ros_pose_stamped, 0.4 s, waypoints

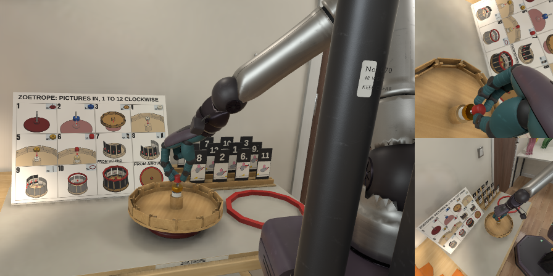R 415 316 141, 13 -6 -99, 43 90 0, 9, tips 14 35 124, 24 60 125, 6 59 125, -10 42 56, -22 41 51. Base. Camera -407 314 460, 96 -7 -26, -5 -100 8
pose: {position: {x: 0.4154, y: 0.3156, z: 0.1412}, orientation: {x: 0.220, y: 0.973, z: -0.016, w: 0.072}}
gripper: {position: 0.0089}
thumb: {thumb_x: 0.0142, thumb_y: 0.0355, thumb_z: 0.1240}
index: {index_x: 0.0236, index_y: 0.0600, index_z: 0.1251}
middle: {middle_x: 0.0056, middle_y: 0.0588, middle_z: 0.1247}
ring: {ring_x: -0.0103, ring_y: 0.0418, ring_z: 0.0559}
little: {little_x: -0.0218, little_y: 0.0414, little_z: 0.0509}
base: {forward: 0.0000, left: 0.0000, turn_left: 0.000}

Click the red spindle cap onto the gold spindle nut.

pose: {position: {x: 0.4164, y: 0.3155, z: 0.1367}, orientation: {x: 0.220, y: 0.973, z: -0.016, w: 0.072}}
gripper: {position: 0.0000}
thumb: {thumb_x: 0.0172, thumb_y: 0.0545, thumb_z: 0.1170}
index: {index_x: 0.0225, index_y: 0.0492, index_z: 0.1213}
middle: {middle_x: 0.0054, middle_y: 0.0517, middle_z: 0.1218}
ring: {ring_x: -0.0106, ring_y: 0.0420, ring_z: 0.0558}
little: {little_x: -0.0214, little_y: 0.0414, little_z: 0.0508}
